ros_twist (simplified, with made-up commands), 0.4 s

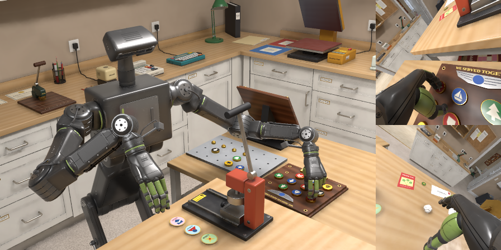R 504 -205 1115, 0 0 -100, 100 0 0, 96, tips 15 -12 123, 21 106 124, 4 106 125, -13 107 122, -28 104 102. L 497 506 846, -2 0 -100, -84 54 1, 46, tips 15 -16 124, 24 -77 125, 6 -77 125, -10 -40 66, -21 -39 59. Base. Camera 1467 -764 1822, -75 53 -40, 59 80 -4

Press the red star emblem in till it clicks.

right_twist: {linear: {x: 0.001, y: -0.001, z: 0.000}, angular: {x: 0.00, y: 0.00, z: 0.00}}
right_gripper: {position: 0.096}
right_thumb: {thumb_x: 0.000, thumb_y: 0.000, thumb_z: 0.000}
right_index: {index_x: 0.000, index_y: 0.000, index_z: 0.000}
right_middle: {middle_x: 0.000, middle_y: 0.000, middle_z: 0.000}
right_ring: {ring_x: 0.000, ring_y: 0.000, ring_z: 0.000}
right_little: {little_x: 0.000, little_y: 0.000, little_z: 0.000}
left_twist: {linear: {x: 0.001, y: -0.001, z: -0.009}, angular: {x: 0.00, y: 0.00, z: 0.00}}
left_gripper: {position: 0.047}
left_thumb: {thumb_x: 0.000, thumb_y: 0.000, thumb_z: 0.000}
left_index: {index_x: -0.002, index_y: 0.000, index_z: -0.001}
left_middle: {middle_x: 0.003, middle_y: -0.003, middle_z: 0.001}
left_ring: {ring_x: 0.000, ring_y: 0.000, ring_z: 0.000}
left_little: {little_x: 0.000, little_y: 0.000, little_z: 0.000}
cmd_vel: {linear: {x: 0.000, y: 0.000}, angular: {z: 0.000}}
